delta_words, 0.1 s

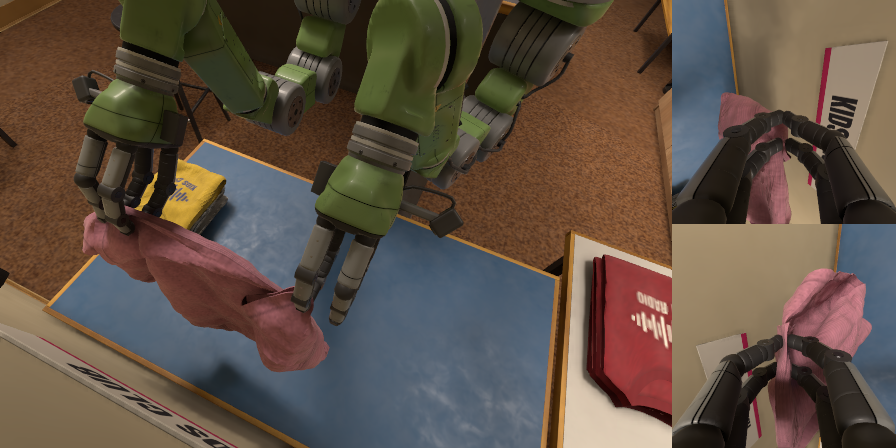R -230 345 219, -28 72 -63, 29 69 66, 0, tips 18 -6 148, 18 10 147, -18 6 147, -18 -11 148. L 8 334 114, -29 72 -63, -30 -69 -65, 0, tips 18 3 147, 18 -6 149, -18 -7 148, -18 8 148. Base. Camera 1615, 5 85 53, 100 -6 0

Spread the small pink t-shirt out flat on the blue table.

R right 2 tipaway 0 close 1t500530481i500459472m500461472r500539473 L right 1t500472482i500542469m500540471r500460471 B500500500
